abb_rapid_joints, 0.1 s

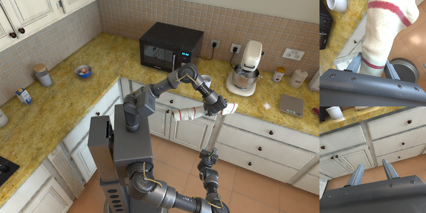R joints 70 24 -102 104 -4 -31 -101, 562 56 178, 52 72 -46, 81 -58 0, 55. L joints 131 -2 -143 89 -79 37 -21, 544 251 383, -5 54 -84, 7 -84 -54, 58. Torso joints 711. Base. Camera 83 -647 1398, 11 68 -72, 99 -14 2
T_ROB_R: MoveAbsJ [69.7,24.1,-101.9,104.4,-3.6,-31.4,-101.5], vmax, fine, tool0;
T_ROB_R: g_MoveTo 55.0;
T_ROB_L: MoveAbsJ [130.5,-2.0,-142.8,89.1,-78.6,37.2,-20.8], vmax, fine, tool0;
T_ROB_L: g_MoveTo 57.9;
Set_torso [710.8];
Set_base [0.0,0.0,0.0];

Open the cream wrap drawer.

T_ROB_R: MoveAbsJ [69.7,24.2,-101.9,104.5,-3.5,-31.5,-101.5], vmax, fine, tool0;
T_ROB_L: MoveAbsJ [130.7,-2.2,-142.8,89.1,-78.7,37.4,-20.9], vmax, fine, tool0;
T_ROB_L: g_MoveTo 47.9;
Set_base [60.3,0.3,0.5];
